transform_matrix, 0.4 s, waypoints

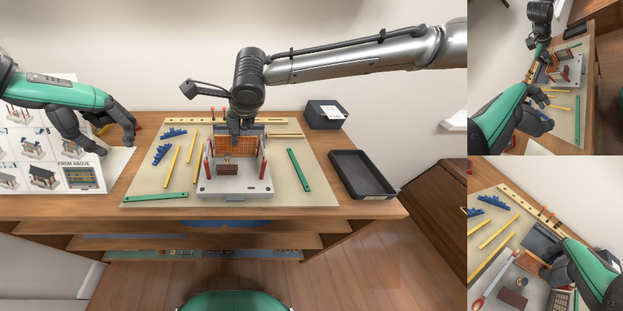R 533 -2 94, -11 3 -99, 99 2 -11, 1, tips 15 39 124, 23 55 125, 6 55 125, -10 43 56, -22 42 51. L 415 230 188, 1 0 -100, -65 76 -1, 30, tips 15 -25 125, 24 -69 126, 6 -69 125, -10 -40 66, -21 -39 60. Base. Head 0 33. Camera 195 0 392, 68 0 -73, 0 -100 0
right matrix: -0.017 0.994 -0.106 0.533 0.999 0.020 0.027 -0.002 0.029 -0.105 -0.994 0.094; gripper: 0.001; thumb: 0.015 0.039 0.124; index: 0.023 0.055 0.125; middle: 0.006 0.055 0.125; ring: -0.010 0.043 0.056; little: -0.022 0.042 0.051
left matrix: -0.759 -0.651 0.007 0.415 -0.651 0.759 -0.003 0.230 -0.003 -0.007 -1.000 0.188; gripper: 0.030; thumb: 0.015 -0.025 0.125; index: 0.024 -0.069 0.126; middle: 0.006 -0.069 0.125; ring: -0.010 -0.040 0.066; little: -0.021 -0.039 0.060
base: 0.000 0.000 0.000
head: 0.000 0.570

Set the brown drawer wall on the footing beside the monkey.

right matrix: -0.019 1.000 0.011 0.525 1.000 0.019 0.010 0.000 0.010 0.012 -1.000 0.089; gripper: 0.000; thumb: 0.016 0.053 0.119; index: 0.022 0.048 0.122; middle: 0.006 0.048 0.121; ring: -0.011 0.043 0.055; little: -0.021 0.042 0.051
left matrix: -0.759 -0.651 0.007 0.415 -0.651 0.759 -0.003 0.230 -0.003 -0.007 -1.000 0.189; middle: 0.006 -0.069 0.126
head: -0.001 0.569
